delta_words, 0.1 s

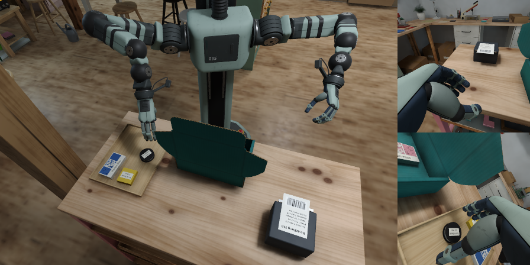R -200 661 560, 0 100 -1, 7 -1 -100, 81, tips 13 -8 104, 18 87 105, 3 87 105, -10 87 102. L 361 628 568, -68 70 -22, -31 0 95, 34, tips 12 -16 105, 18 -62 105, 4 -63 105, -10 -63 102. Base. Camera 773, -4 78 63, 100 5 0

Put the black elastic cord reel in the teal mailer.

R left 21 down 5 near 10 cw 9t500500500i500499500m500499499r500500500 L down 1 tipaway 0 close 1t500500500i500500500m500500500r500500500 B500500500
